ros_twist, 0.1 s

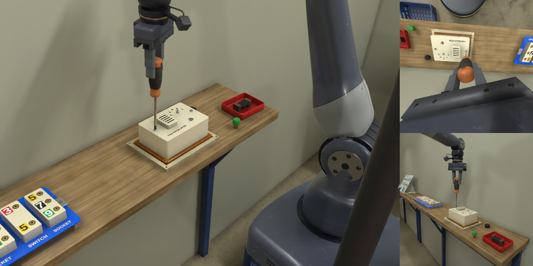R 524 139 252, 1 1 -100, -48 88 1, 31. Base. Camera -242 671 720, 61 -55 -57, -64 -76 4

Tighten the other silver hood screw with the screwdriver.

twist: {linear: {x: 0.005, y: 0.004, z: 0.019}, angular: {x: 0.02, y: -0.04, z: 0.44}}
gripper: {position: 0.022}
cmd_vel: {linear: {x: 0.000, y: 0.000}, angular: {z: 0.00}}
